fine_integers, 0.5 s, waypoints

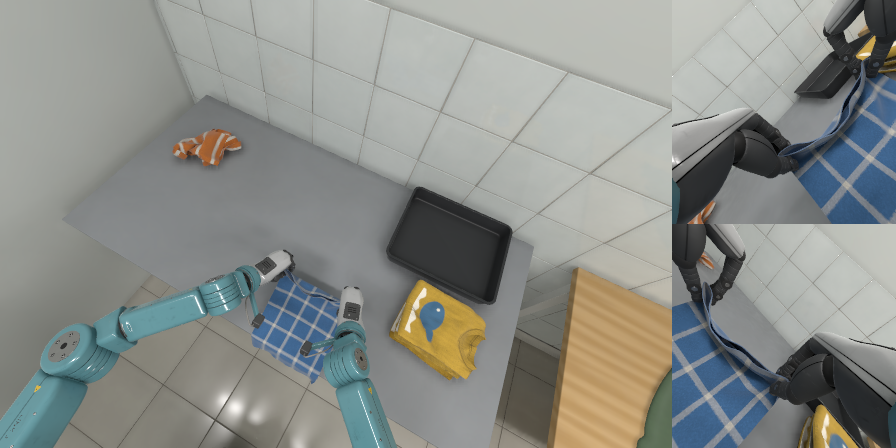R 767 -84 908, 30 7 -95, 92 23 31, 0, tips 16 37 125, 21 50 125, 4 47 125. L 767 96 908, 30 -7 -95, -92 23 -31, 0, tips 16 -37 125, 22 -53 126, 5 -50 127. Base. Camera 549 -97 1692, 45 16 -88, 45 -89 7
76697,-8444,90772,17931,23069,3680,0,1571,3689,12474,2086,4968,12540,413,4653,12538,76684,9562,90776,-18045,22981,-3670,0,1562,-3739,12548,2174,-5252,12582,462,-5037,12713,0,0,0

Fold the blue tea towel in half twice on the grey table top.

79200,-8421,90434,17368,22341,4968,0,1760,5686,11708,1926,3553,11943,476,4041,12198,79281,9597,90538,-17509,22267,-4942,0,1576,-5053,12147,2080,-4520,12301,483,-4383,12389,-7,-1,0
